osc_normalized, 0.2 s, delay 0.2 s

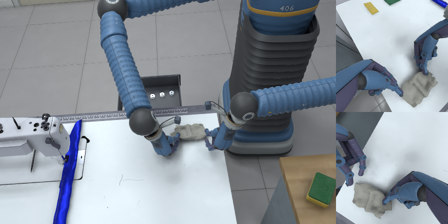R 666 -473 133, -70 38 -60, 67 5 -74, 0, tips 16 33 144, 15 48 143, 7 36 70, -9 35 60. L 675 -361 156, -57 -38 -73, -80 7 59, 8, tips 16 -24 144, 15 -60 143, 6 -34 79, -9 -31 70. Camera 1383 -429 1148, -64 -6 -77, -3 100 -5

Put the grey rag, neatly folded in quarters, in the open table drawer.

[0.000, 0.000, 0.000, 0.000, 0.000, 0.000, 1.00, 0.000, 0.000, 0.000, 0.000, 0.000, 0.000, 0.000, 0.000, 0.000, 0.000, 0.000, 0.000, 0.011, 0.050, 0.013, -0.049, -0.249, -0.215, 0.91, 0.002, 0.002, -0.009, 0.000, 0.000, 0.000, 0.000, 0.000, 0.000, 0.000, 0.000, 0.000]
